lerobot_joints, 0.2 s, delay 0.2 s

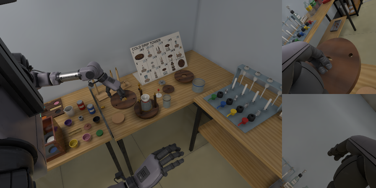R joints -35 12 138 145 8 -149, 397 -186 339, 87 -8 -49, 50 20 84, 96, tips 15 -12 123, 26 105 124, 5 106 125, -16 106 122, -40 102 103. L joints -18 51 119 62 -57 -25, 382 365 208, 0 0 -100, -73 68 0, 56, tips 14 -11 125, 24 -81 125, 5 -82 125, -12 -43 56, -28 -40 51. Torso joints 548. Base. Camera 234 -396 925, 28 67 -69, 88 -47 -10
{"right_j1.pos": -35.0, "right_j2.pos": 12.0, "right_j3.pos": 138.1, "right_j4.pos": 145.4, "right_j5.pos": 8.1, "right_j6.pos": -148.6, "right_grip.pos": 100, "right_thumb_x.pos": 15.0, "right_thumb_y.pos": -12.1, "right_thumb_z.pos": 123.1, "right_index_x.pos": 25.9, "right_index_y.pos": 105.4, "right_index_z.pos": 124.4, "right_middle_x.pos": 5.0, "right_middle_y.pos": 106.3, "right_middle_z.pos": 125.3, "right_ring_x.pos": -16.1, "right_ring_y.pos": 106.2, "right_ring_z.pos": 121.7, "right_little_x.pos": -39.7, "right_little_y.pos": 102.0, "right_little_z.pos": 103.2, "left_j1.pos": -18.3, "left_j2.pos": 50.7, "left_j3.pos": 119.5, "left_j4.pos": 61.8, "left_j5.pos": -56.9, "left_j6.pos": -24.7, "left_grip.pos": 58, "left_thumb_x.pos": 14.4, "left_thumb_y.pos": -10.9, "left_thumb_z.pos": 124.6, "left_index_x.pos": 23.6, "left_index_y.pos": -81.5, "left_index_z.pos": 125.3, "left_middle_x.pos": 5.0, "left_middle_y.pos": -81.6, "left_middle_z.pos": 125.3, "left_ring_x.pos": -11.8, "left_ring_y.pos": -42.6, "left_ring_z.pos": 55.7, "left_little_x.pos": -27.8, "left_little_y.pos": -40.3, "left_little_z.pos": 50.9, "t1.pos": 547.8, "forward.pos": 0.0, "left.pos": 0.0, "turn_left.pos": 0.0}

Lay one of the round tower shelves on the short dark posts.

{"right_j1.pos": -35.3, "right_j2.pos": 12.0, "right_j3.pos": 138.3, "right_j4.pos": 145.0, "right_j5.pos": 8.1, "right_j6.pos": -148.3, "right_grip.pos": 100, "right_thumb_x.pos": 15.0, "right_thumb_y.pos": -12.0, "right_thumb_z.pos": 123.1, "right_index_x.pos": 25.9, "right_index_y.pos": 105.4, "right_index_z.pos": 124.4, "right_middle_x.pos": 5.0, "right_middle_y.pos": 106.3, "right_middle_z.pos": 125.3, "right_ring_x.pos": -16.1, "right_ring_y.pos": 106.2, "right_ring_z.pos": 121.8, "right_little_x.pos": -39.7, "right_little_y.pos": 102.0, "right_little_z.pos": 103.2, "left_j1.pos": -18.7, "left_j2.pos": 51.0, "left_j3.pos": 119.6, "left_j4.pos": 62.0, "left_j5.pos": -56.6, "left_j6.pos": -24.5, "left_grip.pos": 43, "left_thumb_x.pos": 18.4, "left_thumb_y.pos": -52.0, "left_thumb_z.pos": 113.4, "left_index_x.pos": 21.7, "left_index_y.pos": -60.3, "left_index_z.pos": 121.4, "left_middle_x.pos": 5.0, "left_middle_y.pos": -59.1, "left_middle_z.pos": 119.2, "left_ring_x.pos": -11.6, "left_ring_y.pos": -42.6, "left_ring_z.pos": 55.6, "left_little_x.pos": -27.6, "left_little_y.pos": -40.4, "left_little_z.pos": 50.8, "t1.pos": 547.9, "forward.pos": 90.6, "left.pos": 29.8, "turn_left.pos": 0.0}
